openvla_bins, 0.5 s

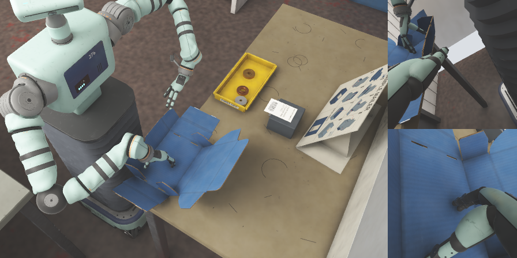R -133 137 1289, -11 59 80, 97 -11 22, 81, tips 13 -10 103, 18 89 104, 3 90 106. L -86 -140 1493, -21 59 78, 27 -73 63, 25, tips 46 -87 62, 23 -121 81, 4 -129 85. Base. Camera 2063, 0 -56 -83

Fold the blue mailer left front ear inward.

128 128 128 128 128 128 255 128 128 128 128 128 128 129 128 128 125 137 125 129 127 128 79 128 128 128 128 128 128 128 128 128 128 128 128
